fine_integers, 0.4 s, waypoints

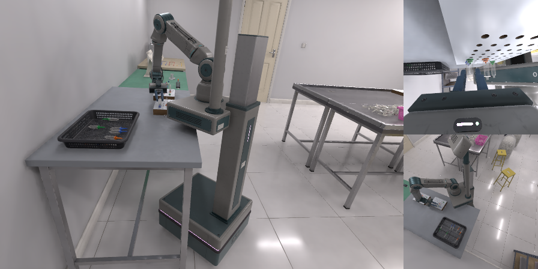R 377 70 75, -71 51 -49, -58 -81 0, 22. Base. Camera -587 969 465, 52 -74 -43, -80 -60 8
37748,6956,7544,-23545,7571,13788,2152,0,0,0

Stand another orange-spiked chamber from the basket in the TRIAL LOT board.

37153,9758,13776,-24113,4911,12819,2152,-1,3,0
